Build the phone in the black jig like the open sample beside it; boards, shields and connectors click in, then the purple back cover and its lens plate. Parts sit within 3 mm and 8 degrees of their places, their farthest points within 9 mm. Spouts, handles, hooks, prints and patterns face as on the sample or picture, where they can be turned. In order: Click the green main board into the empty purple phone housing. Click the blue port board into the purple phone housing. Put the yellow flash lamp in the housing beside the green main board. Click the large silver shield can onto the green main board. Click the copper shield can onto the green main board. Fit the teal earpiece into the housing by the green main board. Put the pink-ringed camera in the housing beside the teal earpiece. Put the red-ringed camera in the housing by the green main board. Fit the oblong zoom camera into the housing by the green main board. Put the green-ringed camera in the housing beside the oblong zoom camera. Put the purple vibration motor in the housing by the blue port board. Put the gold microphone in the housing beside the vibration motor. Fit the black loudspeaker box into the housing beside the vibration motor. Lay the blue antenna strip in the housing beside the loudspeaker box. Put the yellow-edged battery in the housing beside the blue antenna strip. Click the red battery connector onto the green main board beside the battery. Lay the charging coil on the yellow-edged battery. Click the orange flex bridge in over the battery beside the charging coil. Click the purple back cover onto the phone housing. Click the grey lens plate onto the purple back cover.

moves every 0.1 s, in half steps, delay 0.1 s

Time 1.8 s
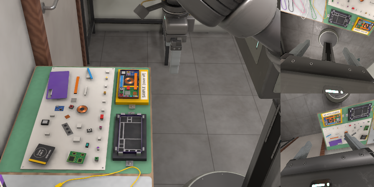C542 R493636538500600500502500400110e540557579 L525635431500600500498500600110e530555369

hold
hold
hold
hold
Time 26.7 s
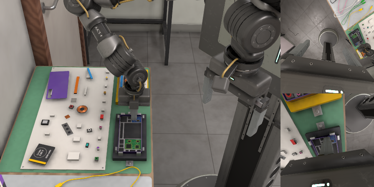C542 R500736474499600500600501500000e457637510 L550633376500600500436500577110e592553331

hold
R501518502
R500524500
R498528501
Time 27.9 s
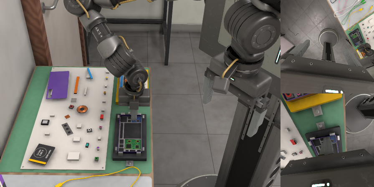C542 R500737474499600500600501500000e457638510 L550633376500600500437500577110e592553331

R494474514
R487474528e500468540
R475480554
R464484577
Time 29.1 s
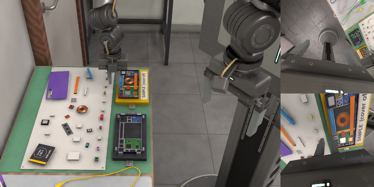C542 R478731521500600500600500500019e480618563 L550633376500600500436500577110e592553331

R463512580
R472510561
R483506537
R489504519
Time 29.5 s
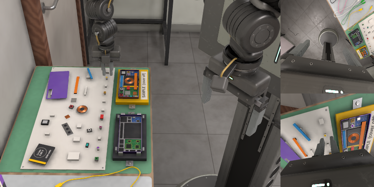C542 R471733536500600500600500500019e487614570 L550633376500600500436500577110e592553331

hold
hold
R502500499
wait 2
R501506502
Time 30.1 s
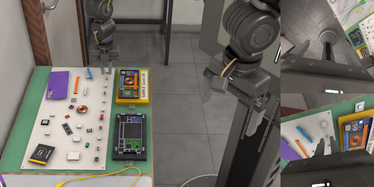C542 R470733537500600500600500500019e487614571 L550633376500600500437500577110e592553331

R500512504
R500518504
R499522503
R501520502
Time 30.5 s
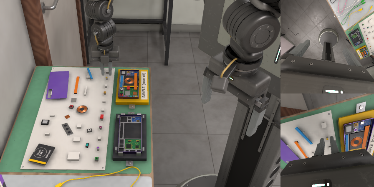C542 R470735538500600500600500500019e486615570 L550633376500600500437500577110e592553331

R500514500
R500508500
hold
hold
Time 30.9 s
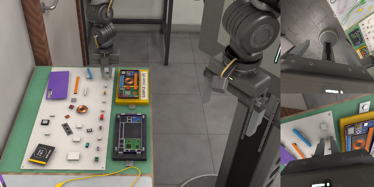C542 R470739538500600500600500500019e485616568 L550633376500600500437500577110e592553331

hold
R500500500500502500490
hold
hold
R502500499
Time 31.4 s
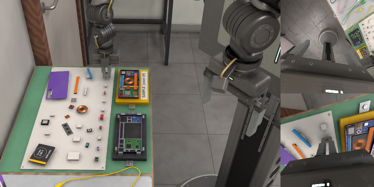C542 R470739538500600500600500499009e485616568 L550633376500600500436500577110e592553331

hold
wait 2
R500490500
R501480497
R504470485
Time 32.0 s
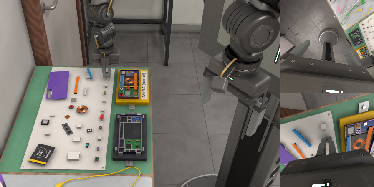C542 R470738538500600500600500499009e485616568 L550633376500600500436500577110e592553331

R512468465
R519470435
R529474408
R537480384
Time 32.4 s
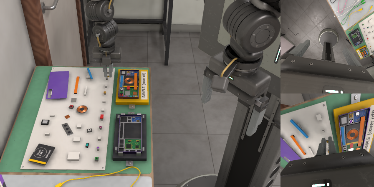C542 R473732529500600500600500499009e486615569 L550633376500600500437500577110e592553331

R541488373
R542494366e419540397
R542498368e414538375
R542500366e419542357
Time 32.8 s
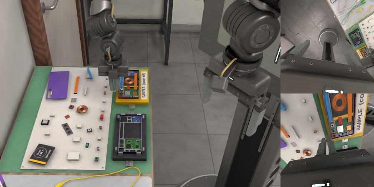C542 R481729503500600500600500499009e473621555 L550633376500600500436500577110e592553331

R543500365e430544343
R543500365
R542500368
R544504367
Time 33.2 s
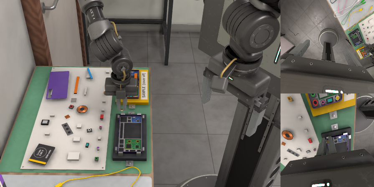C542 R490729477500600500600500499009e459629524 L550633376500600500437500577110e592553331

R544506367
R541510373e505520342
R536512387500498500500e517514361
R530514410
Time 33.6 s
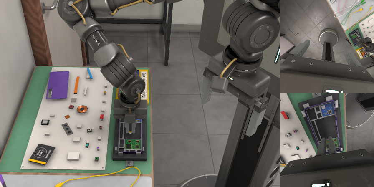C542 R498731450500600500600500499009e456635490 L550633376500600500437500577110e592553331

R524514430
R515510457
R506504477
hold
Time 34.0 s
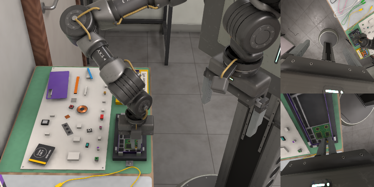C542 R502733438500600500600500500009e460638473 L550633376500600500437500577110e592553331

R501500497
hold
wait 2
R500506504
R501512506
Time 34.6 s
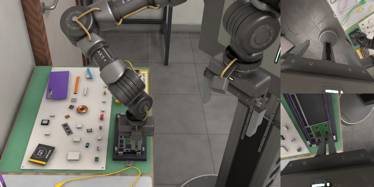C542 R502734437500600500600500500009e460638472 L550633376500600500436500577110e592553331

R500516504
R501514502
R500510500
hold
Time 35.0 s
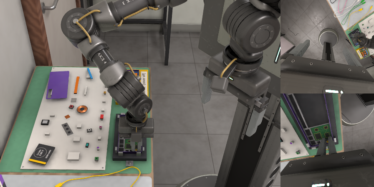C542 R502736438500600500600500500009e461640473 L550633376500600500436500577110e592553331

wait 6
R501500502
hold
hold
hold
R500500500500500500504
hold
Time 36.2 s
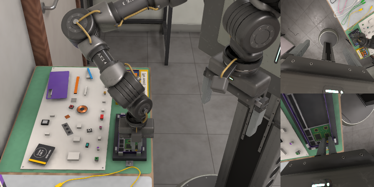C542 R502737438500600500600500500009e461641474 L550633376500600500437500577110e592553331

hold
hold
R500496500
R500492500
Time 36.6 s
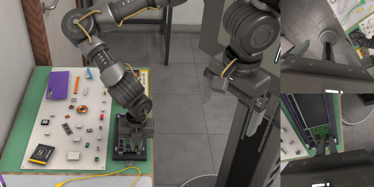C542 R502737438500600500600500500013e461641474 L550633376500600500437500577110e592553331

R494490501
R485494501
R475498499
R469500500
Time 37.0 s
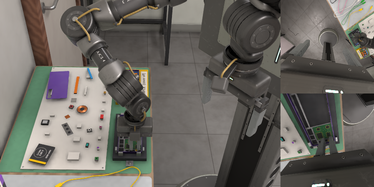C542 R501735438500600500600500500013e460639474 L550633376500600500437500577110e592553331

R474504502
R487508500
R498510501
R506504499
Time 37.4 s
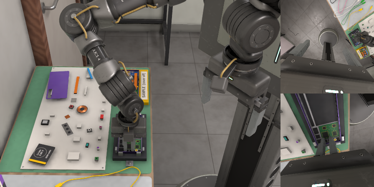C542 R496736438500600500600500500013e459639477 L550633376500600500437500577110e592553331

R509500500
R513500500
R512500501
R509500500
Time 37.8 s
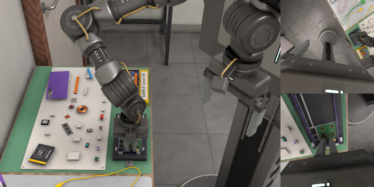C542 R498737438500600500600500500013e460640477 L550633376500600500436500577110e592553331

R504500500
hold
hold
hold
R500490500
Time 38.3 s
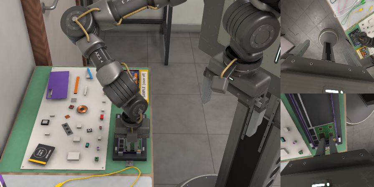C542 R499737438500600500600500500013e460640476 L550633376500600500436500577110e592553331

R499480503500500500515
R490476512
R476478525
R457482548e480470563
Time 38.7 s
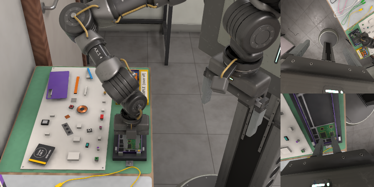C542 R498733439500600500600500500028e459638477 L550633376500600500437500577110e592553331

R438484568e478466593
R422490587e481464621
R411492597
R410496599500498500500
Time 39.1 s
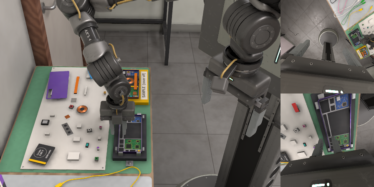C542 R485731454500600500600500500028e455632494 L550633376500600500437500577110e592553331

R409498600
R410500599
R409500600
R409504600500498500500e525474588
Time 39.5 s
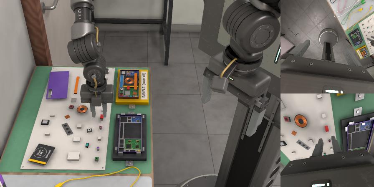C542 R466730474500600500600500501028e457626521 L550633376500600500436500577110e592553331

R409506600
R416510592
R425514583
R438516568
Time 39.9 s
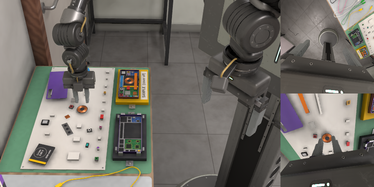C542 R448732493501600500600499502028e462622537 L550633376500600500436500577110e592553331

R452514552
R469510533
R484506517
R494502505
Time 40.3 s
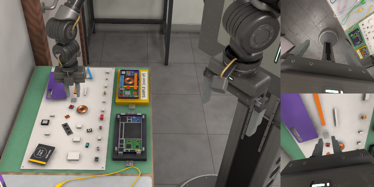C542 R440734503501600500600499502028e464623541 L550633376500600500436500577110e592553331

hold
hold
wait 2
R502506499
R502514499
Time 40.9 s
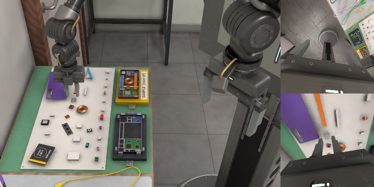C542 R439735503500600500600500502028e464623541 L550633376500600500437500577110e592553331

R500522500
R500526500
R500524500
R499518498
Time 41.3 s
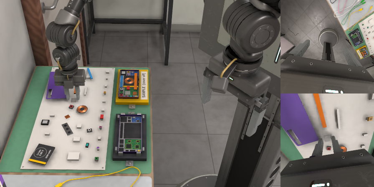C542 R439739503500600500600500502028e463625539 L550633376500600500437500577110e592553331

R500510500
hold
R500500500
hold
hold
R500500500500500500489
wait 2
